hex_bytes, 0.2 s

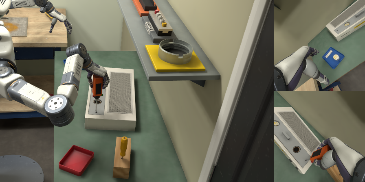R -100 938 1369, -1 100 -1, 94 1 34, 36, tips 15 22 124, 20 72 125, 4 73 125, -13 73 122, -28 68 109. L -381 947 1931, 0 100 0, -100 0 -9, 96, tips 15 12 123, 21 -106 124, 4 -106 125, -13 -107 122, -28 -104 102. Base. Camera 1179, 6 57 82, 99 -10 0

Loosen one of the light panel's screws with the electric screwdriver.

80980A84D800800800C96800800800800800800800800800800800800800800800800800800800800800000800800800800800800800800800800800800800800800800800800
